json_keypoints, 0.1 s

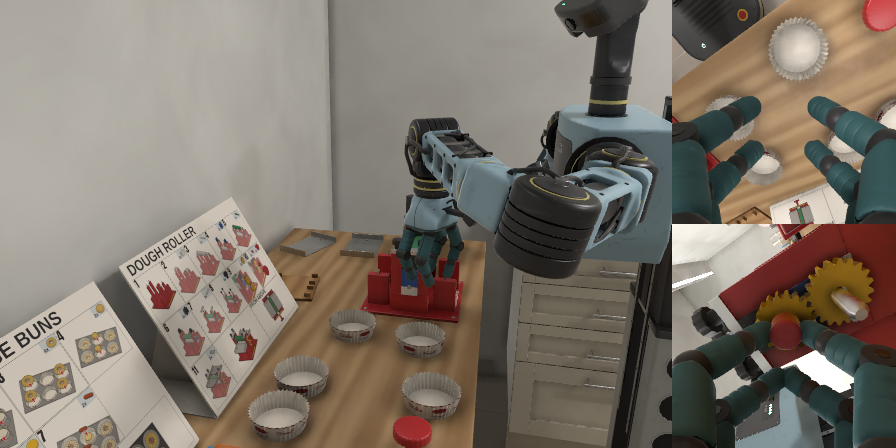R 383 -278 124, 1 100 0, -50 1 -87, 14, tips 18 -14 130, 19 16 130, -19 5 127, -19 -5 127. L 333 221 234, 0 0 -100, 55 84 0, 31, tips 19 24 131, 19 -23 131, -19 -23 131, -19 24 131. Base. Camera 257 1103 612, 25 -92 -32, -97 -25 -2
{"right": {"points": [382.0, -397.8, 124.0, 391.6, -277.9, 138.7, 374.7, -277.7, 109.6], "thumb": [18.4, -13.5, 130.0], "index": [18.6, 16.2, 130.5], "middle": [-18.6, 5.2, 126.8], "ring": [-18.6, -4.7, 126.9]}, "left": {"points": [333.4, 221.5, 354.4, 346.9, 242.6, 234.3, 319.1, 200.0, 234.4], "thumb": [18.7, 23.7, 131.2], "index": [18.6, -23.4, 130.9], "middle": [-18.6, -23.3, 130.8], "ring": [-18.6, 23.9, 131.5]}, "base": [0.0, 0.0, 0.000]}

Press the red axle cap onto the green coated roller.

{"right": {"points": [381.3, -393.6, 123.4, 391.5, -273.7, 138.4, 374.3, -273.5, 108.6], "thumb": [18.3, -15.6, 130.0], "index": [18.6, 18.3, 130.5], "middle": [-18.6, 7.2, 126.9], "ring": [-18.6, -6.7, 126.9]}, "left": {"points": [333.2, 219.4, 354.9, 346.7, 240.6, 234.8, 318.8, 197.9, 235.0], "index": [18.6, -24.0, 131.1], "middle": [-18.6, -23.4, 130.8], "ring": [-18.6, 23.8, 131.5]}, "base": [0.0, -0.4, -0.001]}
